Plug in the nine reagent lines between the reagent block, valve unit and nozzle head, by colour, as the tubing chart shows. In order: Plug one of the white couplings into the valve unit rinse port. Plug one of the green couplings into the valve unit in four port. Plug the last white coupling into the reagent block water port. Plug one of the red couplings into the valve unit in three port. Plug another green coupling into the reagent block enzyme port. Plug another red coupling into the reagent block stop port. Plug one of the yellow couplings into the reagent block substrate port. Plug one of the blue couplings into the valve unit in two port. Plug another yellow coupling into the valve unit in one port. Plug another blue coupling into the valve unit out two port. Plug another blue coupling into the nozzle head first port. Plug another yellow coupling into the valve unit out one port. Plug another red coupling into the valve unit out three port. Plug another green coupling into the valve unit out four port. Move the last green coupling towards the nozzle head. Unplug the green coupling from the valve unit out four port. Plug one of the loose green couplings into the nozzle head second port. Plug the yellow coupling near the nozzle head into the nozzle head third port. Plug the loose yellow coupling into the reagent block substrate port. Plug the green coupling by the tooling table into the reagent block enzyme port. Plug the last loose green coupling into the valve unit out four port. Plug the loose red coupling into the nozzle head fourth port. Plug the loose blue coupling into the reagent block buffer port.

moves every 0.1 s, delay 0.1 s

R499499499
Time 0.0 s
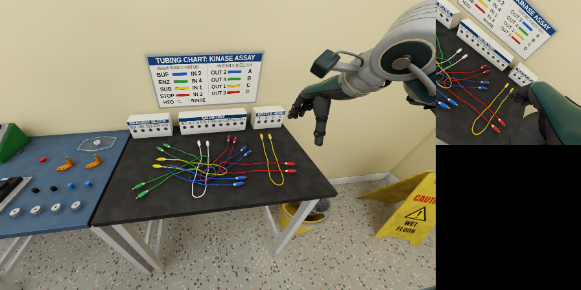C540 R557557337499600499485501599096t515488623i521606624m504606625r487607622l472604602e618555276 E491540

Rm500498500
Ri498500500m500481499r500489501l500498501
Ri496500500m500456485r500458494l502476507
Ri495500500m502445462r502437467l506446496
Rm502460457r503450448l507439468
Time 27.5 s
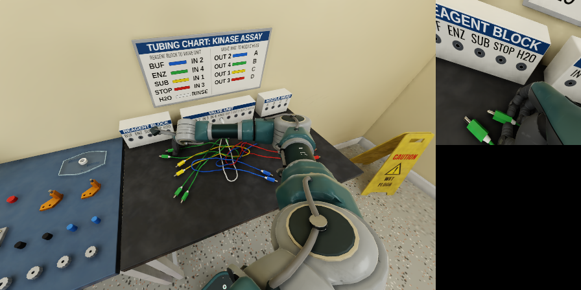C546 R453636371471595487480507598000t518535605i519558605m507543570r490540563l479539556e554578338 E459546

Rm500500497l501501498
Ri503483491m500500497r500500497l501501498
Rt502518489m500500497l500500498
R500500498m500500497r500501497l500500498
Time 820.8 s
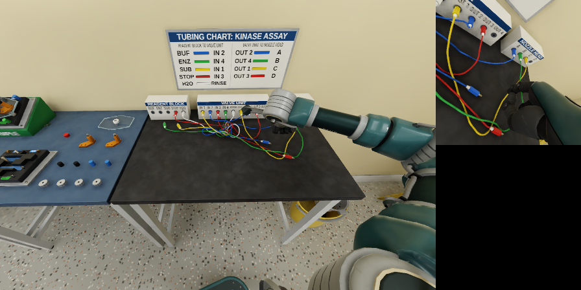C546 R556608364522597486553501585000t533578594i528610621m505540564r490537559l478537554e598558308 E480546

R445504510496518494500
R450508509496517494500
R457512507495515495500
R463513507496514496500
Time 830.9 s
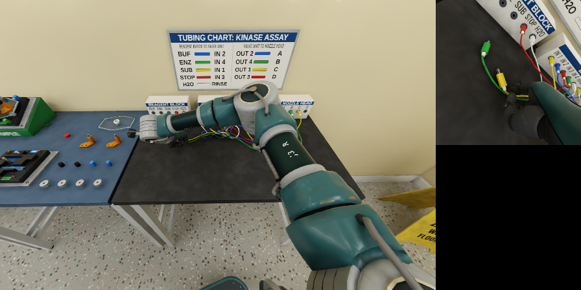C546 R460631367516598491515507599000t533578594i528610621m505540564r490537559l478537554e525553330 E480546

hold
hold
Ri500499500
Ri500501500
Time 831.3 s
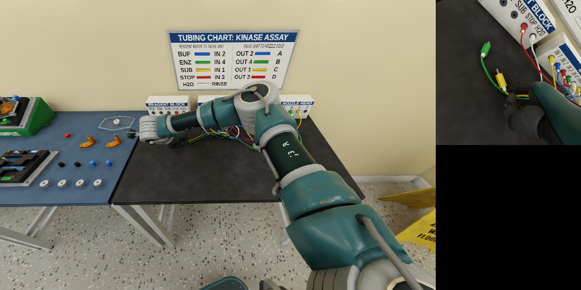C546 R460631367517598491516507599000t533578594i529611622m505540564r490537559l478537554e525553330 E480546

Ri500499500
hold
R500500498i500496500
Ri500498500
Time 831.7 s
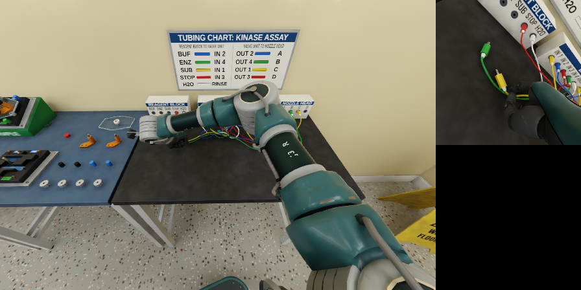C546 R460631367517598490515507599000t533578594i529610621m505540564r490537559l478537554e525553330 E480546

hold
hold
R500493503
R501486507499501501500
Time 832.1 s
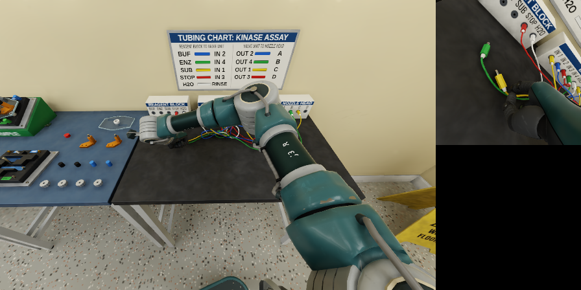C546 R460630367517598490515507599000t533578594i529609621m505540564r490537559l478537554e525552330 E480546

R508477506498504505500i500501500
R516472502497507508500
R521467500497510509500
R521468499497510510500
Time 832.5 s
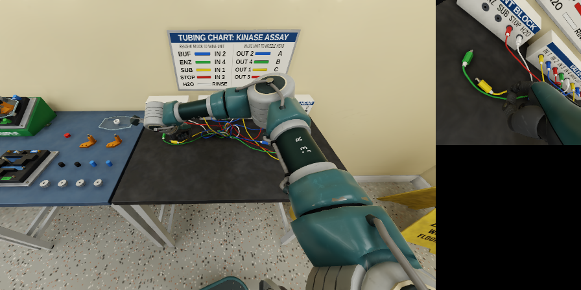C546 R465619369506599486524512596000t533578594i529610621m505540564r490537559l478537554e535547331 E480546

R517473499498509509500
R512480499498507506500
R506489499
R501496499499501501500
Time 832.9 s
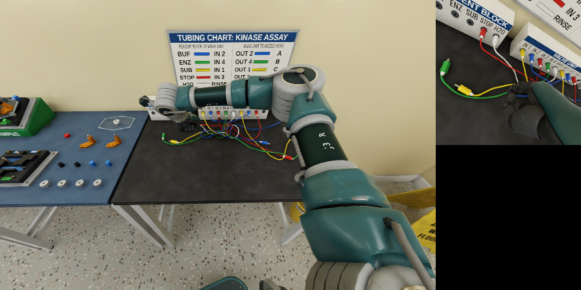C546 R470611369494598483532518593000t533578594i529610621m505540564r490537559l478537554e544544331 E480546

hold
hold
R500500498
hold
Rt500499501
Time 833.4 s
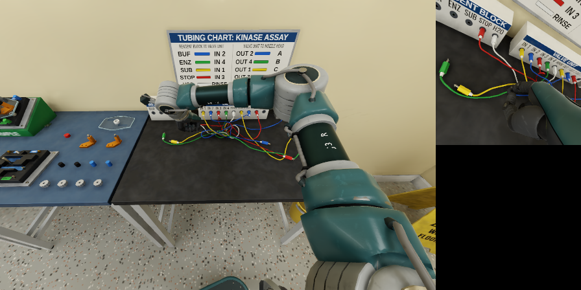C546 R471611369494598483532518593000t533578594i529610621m505540564r490537559l478537554e545544331 E480546

Rt499492510i497499501
Rt496466527i493498502m500501503r500501501l501500501
Rt490438531i490497502m501501505r501500502
Rt486429519i490496501m501503508r501501504l501501503
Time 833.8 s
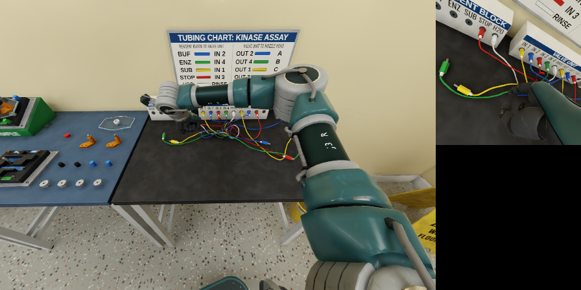C546 R471611369494598483532518593013t529547621i522609623m506541567r490538560l478537555e545544331 E480546

Rt486443504m500502507r500501504
Rt491467496m500502505l500502504
Rt496485496i499500500r500502503l500501503
Rr500502503l500500501
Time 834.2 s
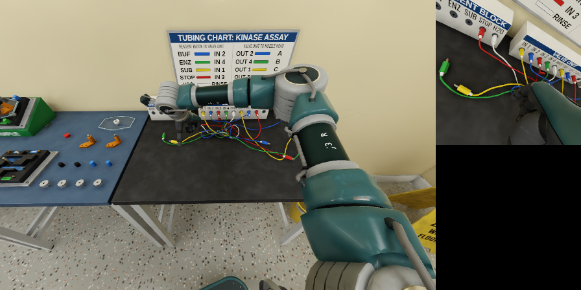C546 R471611369494598483532518593069t516490624i516606623m506543574r490539564l478539559e545544331 E480546

Rr500501501l501500501
Rr500500501
hold
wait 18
R511496498501509500500t499511502i499488502
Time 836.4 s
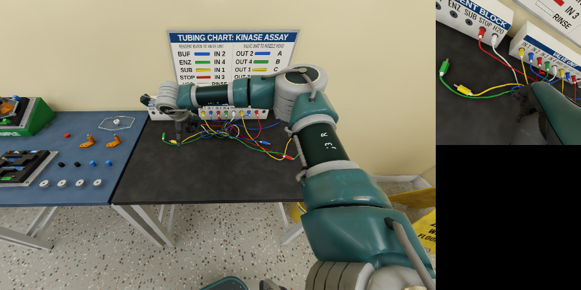C546 R470611369494598483532518593071t515488623i516606623m506543574r490540566l479539560e545544331 E480546

R524492496502519501500t500515501i500483499
R537488494503529502500t500516497i500484496
R546487493503536502500t500512492i500488488
R551488493503541502500t501512485i501488485
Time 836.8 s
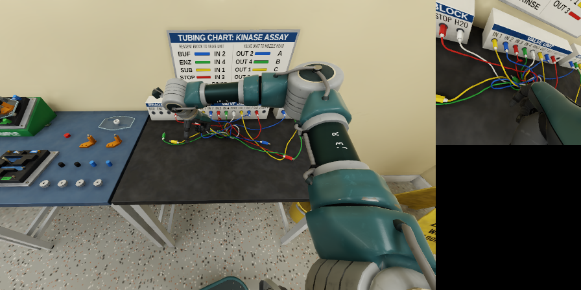C546 R485607368486599491565516575042t515507621i515585619m506543574r490540566l479539560e554542329 E480546

R553490493504543501500t500509486i501489488
R553492493504544500500t501511490i501490494e524495493
R553495492504544499500t501511496i501491499e522486491
R553497492504543499500t501510499i500495500e521481489
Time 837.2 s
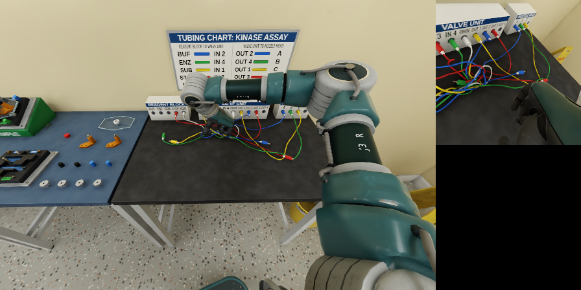C546 R507603366484598507596514523021t517521607i517571608m506543574r490540566l479539560e565539326 E480546

R553498493503543498500t501509499i501495500e521490490
R553501494503544498500t500501500i500498499e523498490
R553503494503544497500t500502498i502492497m500500498r500501498l500500498e521498490
R553505493503543496500t500498500i500498500m500501500r499500500l500500499e521501490
